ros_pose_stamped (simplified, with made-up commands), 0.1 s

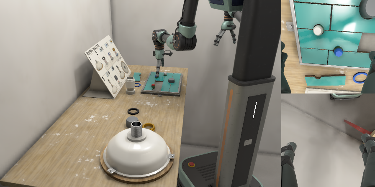R 432 -238 203, 0 0 -100, 0 100 0, 126, tips 0 -75 146, 12 74 147, -12 74 147. L 433 245 61, 3 -3 -100, -87 50 -4, 126, tips 0 89 137, 12 -88 138, -12 -88 138. Base. Camera -1005 856 643, 86 -28 -43, -32 -95 -1
right_pose: {position: {x: 0.4324, y: -0.2377, z: 0.2031}, orientation: {x: 0.000, y: -1.000, z: 0.000, w: 0.001}}
right_gripper: {position: 0.1261}
right_thumb: {thumb_x: 0.0000, thumb_y: -0.0749, thumb_z: 0.1456}
right_index: {index_x: 0.0115, index_y: 0.0737, index_z: 0.1467}
right_middle: {middle_x: -0.0115, middle_y: 0.0737, middle_z: 0.1467}
left_pose: {position: {x: 0.4331, y: 0.2454, z: 0.0610}, orientation: {x: -0.502, y: 0.865, z: -0.022, w: 0.004}}
left_gripper: {position: 0.1261}
left_thumb: {thumb_x: 0.0000, thumb_y: 0.0892, thumb_z: 0.1368}
left_index: {index_x: 0.0115, index_y: -0.0883, index_z: 0.1379}
left_middle: {middle_x: -0.0115, middle_y: -0.0884, middle_z: 0.1377}
base: {forward: 0.0000, left: 0.0000, turn_left: 0.000}

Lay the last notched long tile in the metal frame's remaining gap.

right_pose: {position: {x: 0.4323, y: -0.2378, z: 0.2031}, orientation: {x: 0.000, y: -1.000, z: 0.000, w: 0.000}}
right_index: {index_x: 0.0115, index_y: 0.0736, index_z: 0.1468}
right_middle: {middle_x: -0.0115, middle_y: 0.0736, middle_z: 0.1468}
left_pose: {position: {x: 0.4579, y: 0.2857, z: 0.0845}, orientation: {x: -0.521, y: 0.853, z: -0.012, w: 0.003}}
left_thumb: {thumb_x: 0.0000, thumb_y: 0.0891, thumb_z: 0.1362}
left_index: {index_x: 0.0115, index_y: -0.0885, index_z: 0.1372}
left_middle: {middle_x: -0.0115, middle_y: -0.0883, middle_z: 0.1378}
base: {forward: -0.0001, left: 0.0001, turn_left: 0.000}
